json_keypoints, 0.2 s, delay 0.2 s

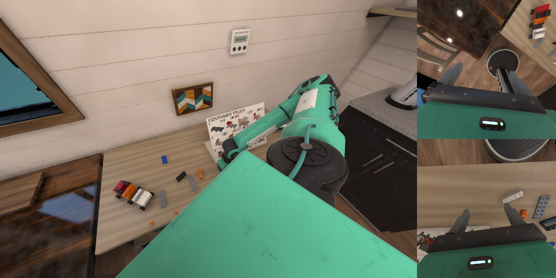R 298 -401 94, 0 0 -100, 26 97 0, 82. L 391 373 501, 0 0 -100, 0 -100 0, 110. Base. Head -46 49. Camera 108 -56 797, 46 -47 -75, -72 -70 0
{"right": {"points": [298.4, -401.4, 214.1, 285.3, -450.4, 94.0, 311.4, -351.8, 94.2]}, "left": {"points": [390.8, 373.0, 620.7, 390.7, 307.9, 500.7, 390.5, 437.9, 500.7]}, "base": [0.0, 0.0, 0.000], "head": [-0.800, 0.848]}

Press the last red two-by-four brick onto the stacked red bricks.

{"right": {"points": [240.3, -507.8, 208.4, 217.8, -553.6, 88.4, 261.7, -461.6, 88.3]}, "left": {"points": [390.6, 373.0, 620.6, 390.6, 308.0, 500.6, 390.4, 438.0, 500.6]}}
